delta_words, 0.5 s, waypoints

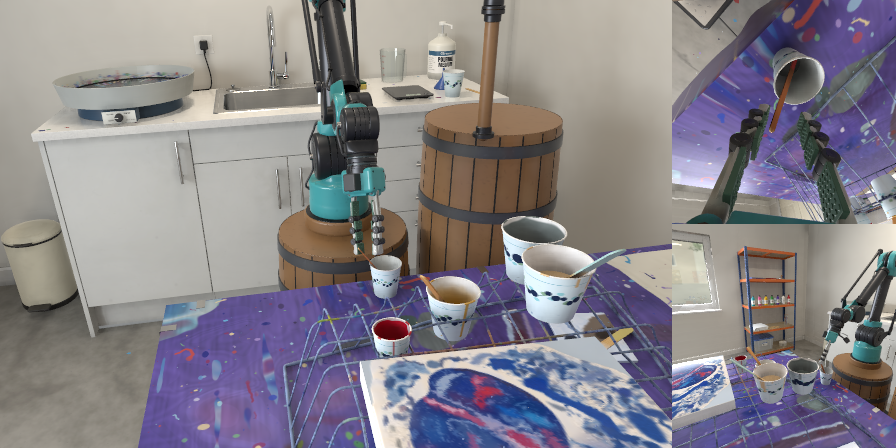R 49 529 1032, 4 93 -38, 74 -28 -61, 38. Camera 651, -1 42 91, 100 4 0

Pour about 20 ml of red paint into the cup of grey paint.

R left 1 up 23 away 2
